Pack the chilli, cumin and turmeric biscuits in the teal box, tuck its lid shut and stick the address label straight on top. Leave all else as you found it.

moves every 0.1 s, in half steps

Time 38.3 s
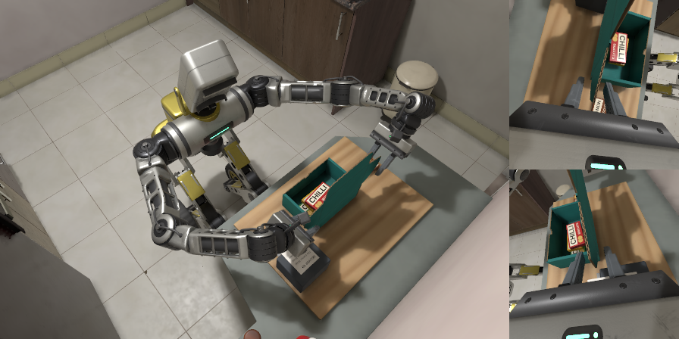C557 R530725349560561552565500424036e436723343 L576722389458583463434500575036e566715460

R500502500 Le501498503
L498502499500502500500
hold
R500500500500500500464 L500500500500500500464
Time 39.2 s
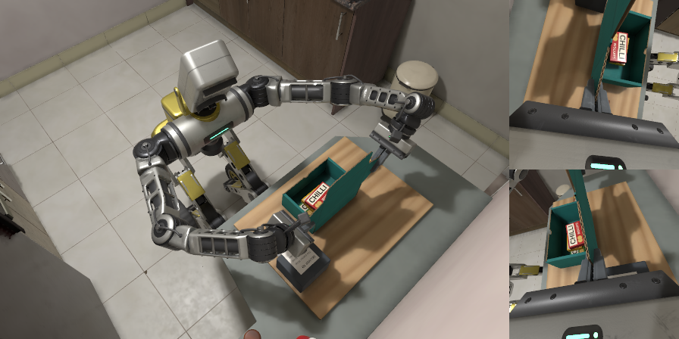C557 R530725349560561552565500424002e436723343 L576722389458583463434500576002e566715461

R500500500500504500500 L498500499500496500500
R499500502500510500500 L497500501500488500500
R499500502500520500500 L495500502500478500500
R499500502500526500500 L493500501500470500500
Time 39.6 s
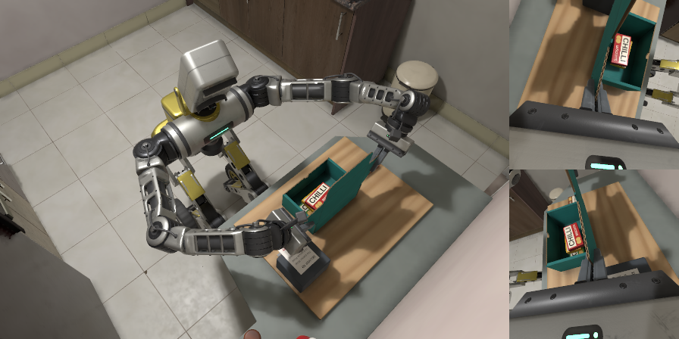C557 R529725349565561545557500418002e433724342 L575722390463583459426500567002e567716464

R499500502500530500500 L493500501500466500500
R499500502500534500500 L491500500500462500500
R501500503499534502500 L491500500500462500500
R501500503499534502500 L491500500500462500500
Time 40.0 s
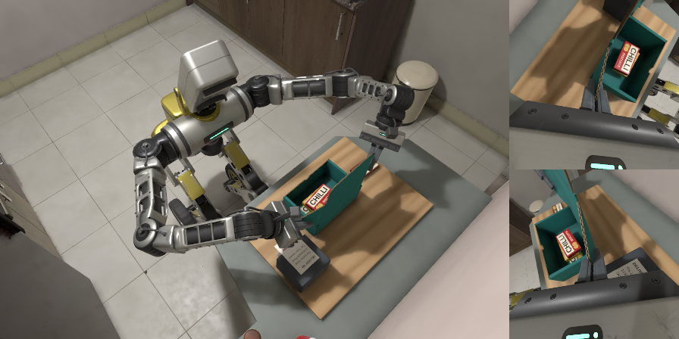C557 R529725349574561528535500406002e425723339 L574722390475583450410500544002e569718473

R503502504499534502500 L489500499500462500500
R501500503499534502500 L489500499500462500500
R503502504499532502500 L490500498500462500500
R503502504499532502500 L491500496500462500500
